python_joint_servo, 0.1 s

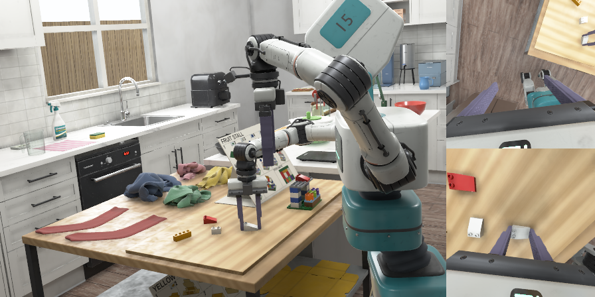R joints 77 56 -84 110 -98 88 -42, 428 -261 25, -1 0 -100, -100 -9 1, 47. L joints 154 40 -112 104 141 -101 60, 325 181 371, 0 0 -100, 0 -100 0, 128. Torso joints 372. Base. Camera 259 1450 657, 14 -97 -20, -99 -12 -8
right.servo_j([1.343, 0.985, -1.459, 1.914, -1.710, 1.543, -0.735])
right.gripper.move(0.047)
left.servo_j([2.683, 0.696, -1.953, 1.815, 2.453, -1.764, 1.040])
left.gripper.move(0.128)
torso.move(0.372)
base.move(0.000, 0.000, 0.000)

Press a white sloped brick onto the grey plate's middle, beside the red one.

right.servo_j([1.349, 0.986, -1.454, 1.917, -1.704, 1.551, -0.733])
right.gripper.move(0.036)
